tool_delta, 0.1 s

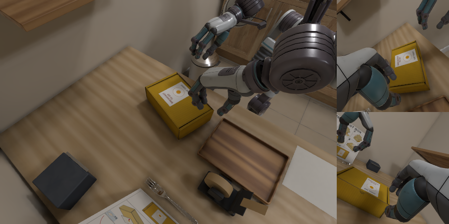R 132 446 567, -45 85 -28, -72 -53 -45, 37, tips 21 30 153, 30 87 155, 6 87 155. L 127 412 293, -1 100 -5, 82 -3 -57, 37, tips 21 -30 153, 30 -87 155, 6 -87 154. Base. Camera 1381, 0 84 55, 100 0 0

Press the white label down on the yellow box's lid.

done
